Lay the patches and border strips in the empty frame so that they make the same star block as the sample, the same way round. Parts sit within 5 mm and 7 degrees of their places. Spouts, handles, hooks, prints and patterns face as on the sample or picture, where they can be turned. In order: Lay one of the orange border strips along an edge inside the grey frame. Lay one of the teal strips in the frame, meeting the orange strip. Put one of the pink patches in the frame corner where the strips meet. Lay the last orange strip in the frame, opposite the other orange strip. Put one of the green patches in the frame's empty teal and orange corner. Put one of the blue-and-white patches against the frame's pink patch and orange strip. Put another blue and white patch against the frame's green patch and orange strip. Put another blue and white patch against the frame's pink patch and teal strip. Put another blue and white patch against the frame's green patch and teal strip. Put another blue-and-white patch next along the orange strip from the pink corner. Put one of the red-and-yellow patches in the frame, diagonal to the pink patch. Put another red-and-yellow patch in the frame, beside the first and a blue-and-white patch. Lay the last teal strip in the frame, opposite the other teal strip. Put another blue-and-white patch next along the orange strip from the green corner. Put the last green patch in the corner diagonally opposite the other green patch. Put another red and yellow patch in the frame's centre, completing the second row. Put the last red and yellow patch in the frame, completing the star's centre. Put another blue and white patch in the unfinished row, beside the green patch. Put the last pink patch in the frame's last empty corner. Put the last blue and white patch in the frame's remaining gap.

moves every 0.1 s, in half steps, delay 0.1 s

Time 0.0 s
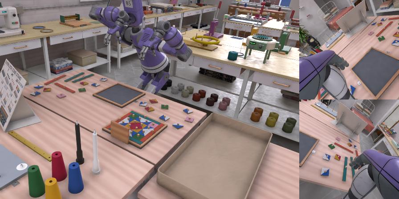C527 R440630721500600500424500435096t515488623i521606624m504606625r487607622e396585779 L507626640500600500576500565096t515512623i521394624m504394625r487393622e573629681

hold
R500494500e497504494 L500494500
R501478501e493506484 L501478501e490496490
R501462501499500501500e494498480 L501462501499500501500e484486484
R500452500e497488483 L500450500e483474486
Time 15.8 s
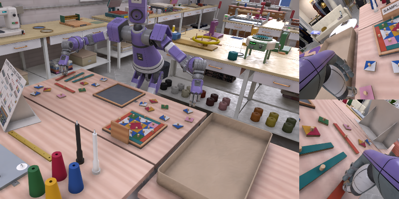C527 R350689696500600500488500401005t515535625i524554626m507556625r490541565e381643788 L574665560500600500513500599023t515472625i524434626m506434625r490460567e578639654

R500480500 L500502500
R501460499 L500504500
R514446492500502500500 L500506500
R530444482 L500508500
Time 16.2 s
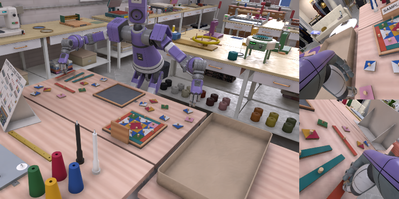C527 R351682696500600500488499401005t515535625i524554626m507556625r490541564e380641788 L574665560500600500513500599023t515472625i524434626m506434625r490460567e578640654

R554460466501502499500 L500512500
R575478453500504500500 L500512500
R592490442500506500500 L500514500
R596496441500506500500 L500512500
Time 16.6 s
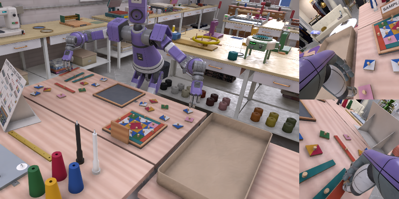C527 R366676687500600500485500401005t515535625i524554626m507556625r490541564e376635784 L574668560500600500513500599023t515472625i524434626m506434625r490460567e578641654

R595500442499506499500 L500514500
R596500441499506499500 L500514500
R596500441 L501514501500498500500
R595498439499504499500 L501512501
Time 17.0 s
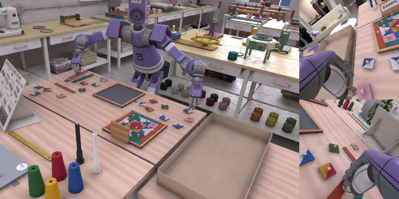C527 R386676675500600500481500402005t515535625i524554626m507556625r490541564e376646770 L574671560500600500512500599023t515472625i524434626m506434625r490460567e578642655

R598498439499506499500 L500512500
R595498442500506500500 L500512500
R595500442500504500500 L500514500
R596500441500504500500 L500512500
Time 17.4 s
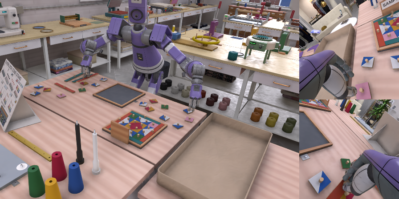C527 R406676663500600500477500403005t515535625i524554626m507556625r490541564e382658748 L574673560500600500512500599023t515472625i524434626m506434625r490460567e578643655

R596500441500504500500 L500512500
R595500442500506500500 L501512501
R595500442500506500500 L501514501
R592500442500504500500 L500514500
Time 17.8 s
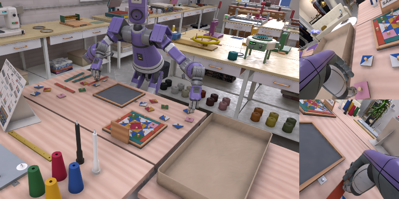C527 R428676649500600500473500404005t515535625i524555626m507556625r490541564e393665726 L574676560500600500512500599023t515472625i524434626m506434625r490460567e578644656

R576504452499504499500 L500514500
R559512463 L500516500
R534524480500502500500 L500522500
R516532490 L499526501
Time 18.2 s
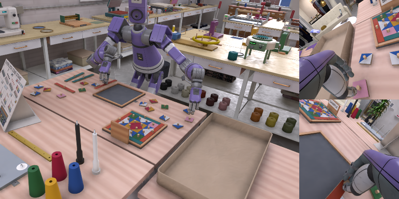C527 R439679642500600500471500404005t515535625i524555626m507556625r490541564e403666716 L574680560500600500512500599023t515472625i524434626m506434625r490460567e578645656

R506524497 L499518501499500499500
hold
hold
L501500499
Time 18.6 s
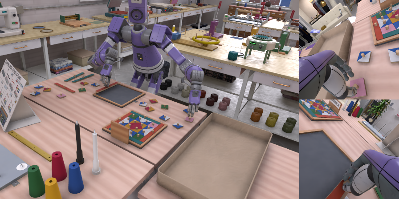C527 R440681642500600500471500404005t515535625i524555626m507556625r490541564e403668716 L574682560500600500512500599023t515472625i524434626m506434625r490460567e578647657

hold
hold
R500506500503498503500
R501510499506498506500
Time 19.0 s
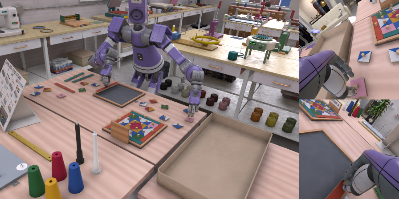C527 R440682642499600502472501404005t515535625i524555626m507556625r490541564e403668716 L574682560501600500512500599023t515472625i524434626m506434625r490460567e578646657

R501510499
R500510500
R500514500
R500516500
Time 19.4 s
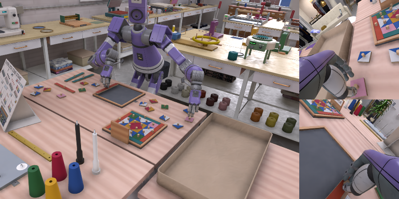C527 R440684642498600503472502404005t515535625i524555626m507556625r490541564e404668716 L574682560501600500512500599023t515472625i524434626m506434625r490460567e578646657

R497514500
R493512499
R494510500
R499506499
